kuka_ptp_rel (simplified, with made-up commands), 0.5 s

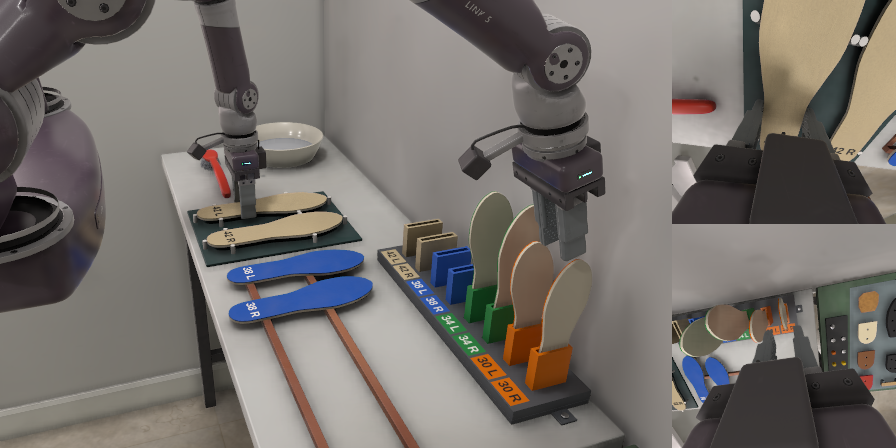R joints 7 48 16 60 3 41 -10, 638 -254 238, 27 0 -96, 0 -100 0, 28. L joints 31 69 1 99 1 11 -32, 405 393 28, 1 0 -100, -1 -100 0, 56. Torso joints 806. Base. Camera 169 -790 598, 30 84 -46, 94 -34 0

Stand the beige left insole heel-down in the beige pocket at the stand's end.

R: PTP_REL {A1 -2.66, A2 -6.78, A3 3.71, A4 7.31, A5 13.02, A6 -1.05, A7 -7.58}
R: GRIP(36.9)
L: PTP_REL {A1 -0.79, A2 -6.89, A3 2.35, A4 4.51, A5 16.99, A6 -1.97, A7 -22.39}
L: GRIP(51.8)
